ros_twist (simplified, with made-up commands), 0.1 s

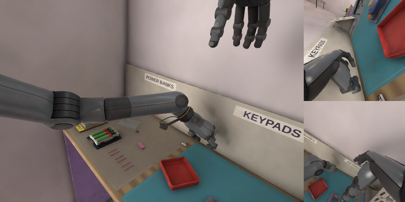R 606 33 441, 0 0 -100, 100 0 0, 96, tips 17 -13 122, 29 106 124, 6 107 125, -18 107 121. L 755 109 51, 52 -1 -86, -17 98 -11, 17, tips 17 -23 107, 26 -69 109, 6 -44 75, -13 -40 67. Camera 246 -155 457, 58 70 -42, 79 -61 7

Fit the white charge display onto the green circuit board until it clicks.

right_twist: {linear: {x: 0.000, y: 0.000, z: 0.000}, angular: {x: 0.00, y: 0.00, z: 0.00}}
right_gripper: {position: 0.096}
right_thumb: {thumb_x: 0.000, thumb_y: 0.000, thumb_z: 0.000}
right_index: {index_x: 0.000, index_y: 0.000, index_z: 0.000}
right_middle: {middle_x: 0.000, middle_y: 0.000, middle_z: 0.000}
right_ring: {ring_x: 0.000, ring_y: 0.000, ring_z: 0.000}
left_twist: {linear: {x: -0.014, y: 0.039, z: 0.002}, angular: {x: 0.02, y: 0.22, z: 0.09}}
left_gripper: {position: 0.017}
left_thumb: {thumb_x: 0.000, thumb_y: 0.000, thumb_z: 0.000}
left_index: {index_x: 0.000, index_y: 0.000, index_z: 0.000}
left_middle: {middle_x: 0.000, middle_y: 0.000, middle_z: 0.000}
left_ring: {ring_x: 0.000, ring_y: 0.000, ring_z: 0.000}
